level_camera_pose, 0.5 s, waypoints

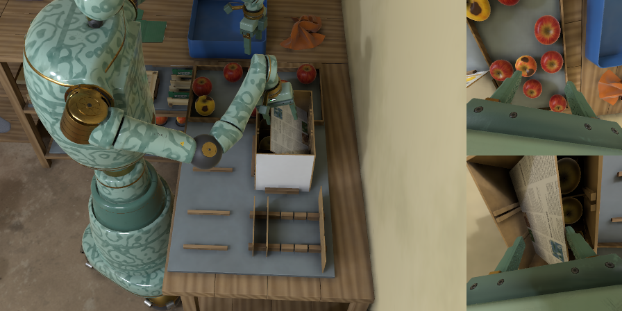R 123 1244 1117, 29 96 -1, -96 29 3, 72. L 44 1249 1466, 1 100 -1, 44 1 90, 76. Base. Camera 1454, -2 79 62, 100 2 0
R531811529529596499404529503072 L511812617501600499544501590076 B500500500

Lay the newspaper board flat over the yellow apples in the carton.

R529819529507600500400507503078 L511812616
